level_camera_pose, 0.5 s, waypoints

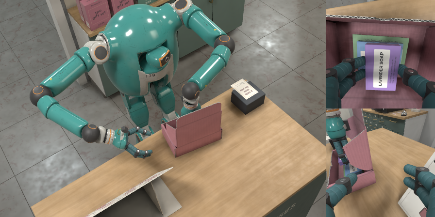R -161 1285 870, 92 40 3, 2 2 -100, 77, tips 0 -48 145, 12 46 147, -12 46 147. L 22 1371 1014, 0 100 1, 92 0 39, 47, tips 0 34 145, 12 -30 147, -12 -30 146. Base. Camera 1459, -6 77 63, 100 8 0
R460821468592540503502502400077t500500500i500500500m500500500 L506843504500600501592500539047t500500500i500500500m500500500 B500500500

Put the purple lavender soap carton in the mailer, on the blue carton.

L506851504500600500592500539033t500489498i500508498m500509498
